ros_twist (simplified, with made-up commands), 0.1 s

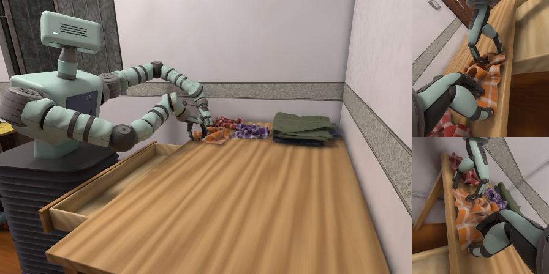R 557 194 795, 6 4 -100, 85 53 7, 34, tips 13 16 105, 18 63 106, 3 62 106. L 568 318 794, 2 -2 -100, -64 77 -3, 34, tips 13 -16 104, 18 -62 105, 3 -62 105. Base. Camera 843 -876 1160, -22 93 -31, 98 21 -4

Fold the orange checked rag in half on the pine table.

right_twist: {linear: {x: 0.000, y: -0.003, z: -0.007}, angular: {x: 0.00, y: 0.00, z: -0.04}}
right_gripper: {position: 0.034}
right_thumb: {thumb_x: 0.000, thumb_y: 0.000, thumb_z: 0.000}
right_index: {index_x: 0.000, index_y: 0.000, index_z: 0.000}
right_middle: {middle_x: 0.000, middle_y: 0.000, middle_z: 0.000}
left_twist: {linear: {x: -0.004, y: -0.003, z: -0.005}, angular: {x: 0.00, y: 0.00, z: 0.00}}
left_gripper: {position: 0.034}
left_thumb: {thumb_x: 0.000, thumb_y: 0.000, thumb_z: 0.000}
left_index: {index_x: 0.000, index_y: 0.000, index_z: 0.000}
left_middle: {middle_x: 0.000, middle_y: 0.000, middle_z: 0.000}
cmd_vel: {linear: {x: 0.000, y: 0.000}, angular: {z: 0.00}}
